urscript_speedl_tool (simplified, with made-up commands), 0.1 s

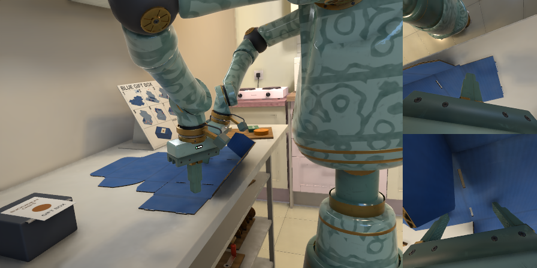R 11 296 1032, -29 95 11, -36 0 -93, 99. L -36 273 695, -4 99 11, -83 3 -55, 0. Base. Camera 1173, -2 21 98, 100 8 0

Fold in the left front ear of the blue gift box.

right: speedl(in_tool([0.000, 0.000, 0.000, 0.00, 0.00, 0.00]), a=5)
right: rq_move(24)
left: speedl(in_tool([0.173, -0.134, 0.027, 0.22, 0.05, 0.63]), a=5)
left: rq_move(255)
set_base([0.000, 0.000, 0.00])
